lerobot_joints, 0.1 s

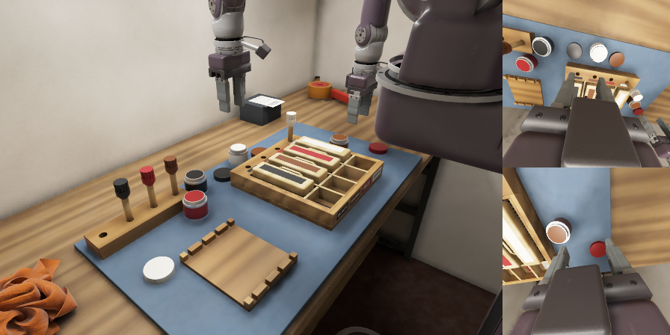R joints 25 37 42 99 0 3 -25, 342 -319 918, 1 0 -100, 0 -100 0, 70. L joints -20 53 18 64 1 44 21, 535 11 1005, 0 -1 -100, 1 -100 1, 43. Torso joints 862. Base. Camera -7 579 1276, 56 -66 -50, -77 -64 -2
{"right_j1.pos": 24.7, "right_j2.pos": 36.5, "right_j3.pos": 41.7, "right_j4.pos": 98.6, "right_j5.pos": -0.2, "right_j6.pos": 2.7, "right_j7.pos": -24.7, "right_grip.pos": 75, "left_j1.pos": -20.3, "left_j2.pos": 53.3, "left_j3.pos": 18.1, "left_j4.pos": 64.1, "left_j5.pos": 0.6, "left_j6.pos": 44.2, "left_j7.pos": 20.5, "left_grip.pos": 45, "t1.pos": 861.8, "forward.pos": 0.0, "left.pos": 0.0, "turn_left.pos": 0.0}

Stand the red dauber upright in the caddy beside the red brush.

{"right_j1.pos": 24.7, "right_j2.pos": 36.5, "right_j3.pos": 41.7, "right_j4.pos": 98.6, "right_j5.pos": -0.2, "right_j6.pos": 2.7, "right_j7.pos": -24.8, "right_grip.pos": 75, "left_j1.pos": -14.6, "left_j2.pos": 51.8, "left_j3.pos": 19.0, "left_j4.pos": 65.8, "left_j5.pos": 0.1, "left_j6.pos": 43.1, "left_j7.pos": 15.1, "left_grip.pos": 45, "t1.pos": 861.8, "forward.pos": -0.1, "left.pos": 0.1, "turn_left.pos": 0.0}
